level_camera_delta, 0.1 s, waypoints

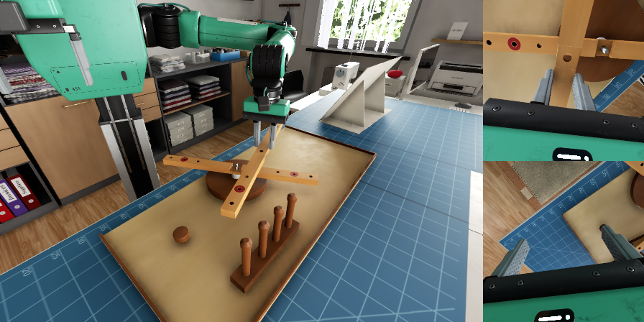R -338 97 402, 0 100 0, 91 0 41, 110. L 62 299 545, 1 100 0, -94 1 35, 29. Base. Camera 440, 0 55 84, 100 0 0

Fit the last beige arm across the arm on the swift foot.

R500500499500500500500 L438522518500489501493 B500501500
